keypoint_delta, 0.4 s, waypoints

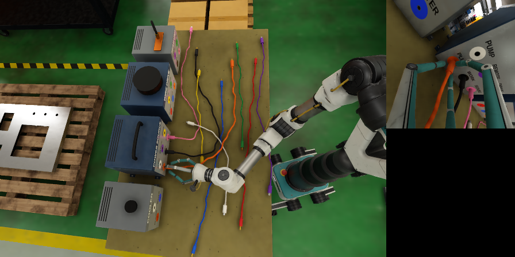R -236 1042 162, -90 37 23, 1 -51 86, 31, tips 0 -22 199, 19 11 199, -19 11 200. Base. Camera 1089, -11 94 32, 99 12 0

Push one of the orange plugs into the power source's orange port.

R500500502500491515500509483t500508499i492495499m509495499
